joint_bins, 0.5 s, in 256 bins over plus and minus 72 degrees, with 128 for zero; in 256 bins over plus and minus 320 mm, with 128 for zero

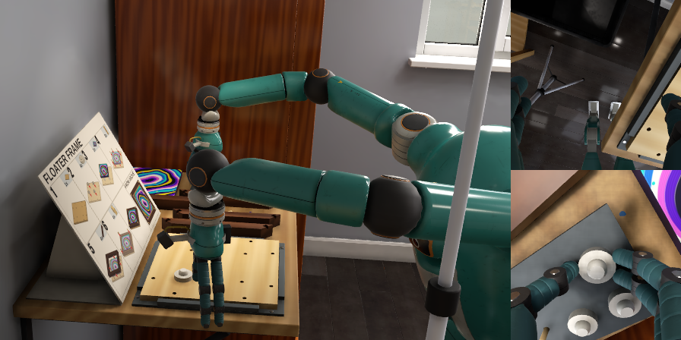R joints 98 94 -86 66 107 -79 44, 505 -591 31, 0 0 -100, 63 -77 0, 33, tips 0 -26 146, 12 24 147, -12 25 147. L joints 124 39 -90 55 -73 88 -49, 640 100 102, 1 1 -100, 0 -100 -1, 126, tips 0 75 145, 12 -74 147, -12 -74 147. Torso joints 399. Base. Camera 837 1089 736, -25 -90 -36, -97 25 5

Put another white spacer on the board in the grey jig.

131 129 130 129 127 124 129 30 128 134 126 128 124 127 128 123 127 128 128 128 128 128 128 128 255 128 128 128 128 128 128 128 128 128 128 128 128 128
